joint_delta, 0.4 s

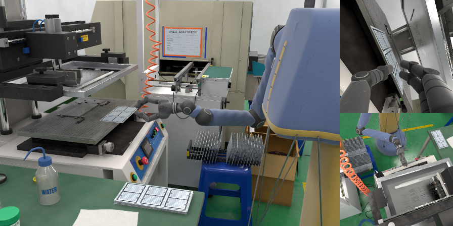R joints 4 32 -34 124 42 -40 36, 783 -244 882, 99 -7 -12, 8 -45 89, 15, tips 0 -19 177, 15 18 178, -15 18 178. Torso joints 659. Camera 400 1358 1413, 13 -94 -32, -99 -14 1

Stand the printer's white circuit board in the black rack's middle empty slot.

R505505469473530550365500t500500500i500500500m500500500
